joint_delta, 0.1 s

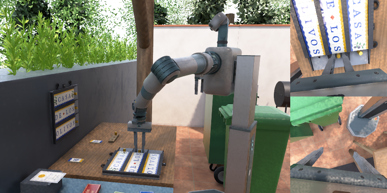R joints 91 88 -96 142 -94 87 -126, 345 -414 1037, 0 0 -100, 0 100 0, 128. L joints 51 91 -94 120 66 -53 -28, 318 533 826, 0 -1 -100, 90 43 0, 28. Torso joints 802. Base. Camera -401 1556 1367, 55 -82 -18, -83 -56 1

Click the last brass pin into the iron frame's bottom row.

L508513512514514483492500 B500500500
